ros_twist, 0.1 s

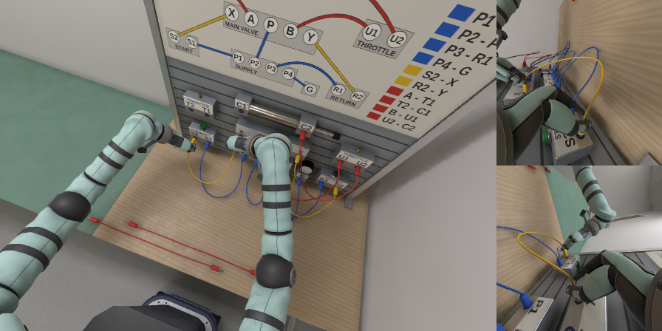R 710 -28 194, 53 13 -84, -8 99 10, 6, tips 14 27 104, 13 53 106, 5 38 53. L 709 148 89, 56 0 -83, 7 100 5, 5, tips 14 -28 105, 13 -53 106, 6 -37 53. Base. Camera 301 -142 809, 50 8 -86, 33 -94 11

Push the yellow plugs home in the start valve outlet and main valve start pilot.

right_twist: {linear: {x: 0.006, y: -0.001, z: -0.005}, angular: {x: 0.00, y: 0.00, z: 0.00}}
right_gripper: {position: 0.000}
right_thumb: {thumb_x: -0.006, thumb_y: 0.023, thumb_z: 0.000}
right_index: {index_x: 0.002, index_y: -0.030, index_z: 0.001}
right_middle: {middle_x: 0.000, middle_y: 0.005, middle_z: 0.031}
left_twist: {linear: {x: 0.005, y: -0.001, z: -0.005}, angular: {x: 0.00, y: 0.00, z: 0.00}}
left_gripper: {position: 0.000}
left_thumb: {thumb_x: -0.005, thumb_y: -0.036, thumb_z: 0.000}
left_index: {index_x: 0.005, index_y: 0.035, index_z: 0.000}
left_middle: {middle_x: 0.000, middle_y: 0.005, middle_z: 0.035}
cmd_vel: {linear: {x: 0.000, y: 0.000}, angular: {z: 0.00}}
